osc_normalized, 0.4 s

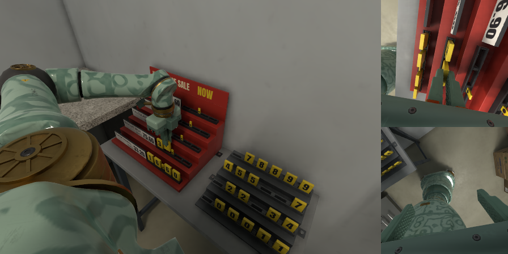R 313 -153 427, 0 0 -100, 0 -100 0, 110. L 320 519 108, 1 0 -100, 95 30 1, 7. Base. Head 56 38. Camera 119 72 553, 44 65 -62, 83 -56 0

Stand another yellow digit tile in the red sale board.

[0.000, 0.000, 0.000, 0.000, 0.000, 0.000, -1.00, 0.001, -0.002, -0.101, 0.011, -0.005, -0.001, 1.00, 0.000, 0.000, 0.000, 0.000, 0.000]
